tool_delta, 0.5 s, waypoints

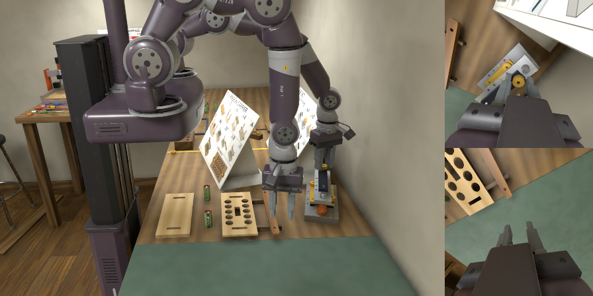R 133 497 752, 0 100 0, 97 0 -25, 33. L 318 507 1044, 0 100 0, 93 0 38, 31. Base. Camera 1488, -1 39 92, 100 3 0

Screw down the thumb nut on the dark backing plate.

R501500499500499499500 L500500500500500629489 B500500500
